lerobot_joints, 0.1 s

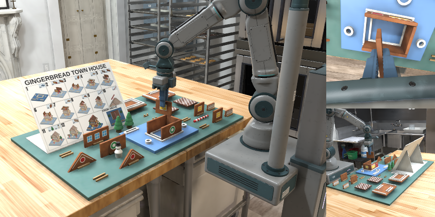R joints -21 7 12 120 -2 51 19, 392 213 1074, 2 2 -100, 28 -96 -1, 8. Torso joints 555. Base. Camera -483 1089 1547, 66 -66 -37, -71 -71 0
{"j1.pos": -21.3, "j2.pos": 7.4, "j3.pos": 12.2, "j4.pos": 119.6, "j5.pos": -1.9, "j6.pos": 51.4, "j7.pos": 18.5, "grip.pos": 7, "t1.pos": 554.8, "forward.pos": 0.0, "left.pos": 0.0, "turn_left.pos": 0.0}

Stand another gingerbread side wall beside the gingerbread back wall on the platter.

{"j1.pos": -25.4, "j2.pos": 12.8, "j3.pos": 12.1, "j4.pos": 115.1, "j5.pos": -3.3, "j6.pos": 52.2, "j7.pos": 36.2, "grip.pos": 7, "t1.pos": 554.7, "forward.pos": 0.1, "left.pos": 0.0, "turn_left.pos": 0.0}
